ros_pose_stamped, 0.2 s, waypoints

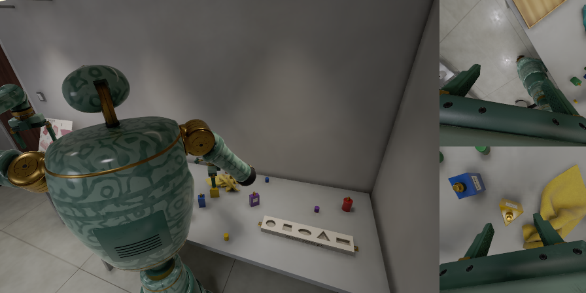R 356 -348 108, 0 1 -100, 97 -26 0, 71. L 431 391 503, 0 0 -100, 0 -100 0, 110. Base. Camera -647 -131 899, 84 -23 -49, -31 -95 -8
right_pose: {position: {x: 0.3565, y: -0.3480, z: 0.1080}, orientation: {x: -0.794, y: -0.608, z: -0.004, w: 0.003}}
right_gripper: {position: 0.0710}
left_pose: {position: {x: 0.4314, y: 0.3913, z: 0.5033}, orientation: {x: 1.000, y: 0.001, z: -0.002, w: 0.002}}
left_gripper: {position: 0.1100}
base: {forward: 0.0000, left: 0.0000, turn_left: 0.000}

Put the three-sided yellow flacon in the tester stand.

right_pose: {position: {x: 0.3554, y: -0.3488, z: 0.1081}, orientation: {x: -0.794, y: -0.608, z: -0.005, w: 0.003}}
left_pose: {position: {x: 0.4298, y: 0.3901, z: 0.5042}, orientation: {x: 1.000, y: 0.001, z: -0.001, w: 0.001}}
base: {forward: 0.0043, left: 0.0044, turn_left: 0.000}
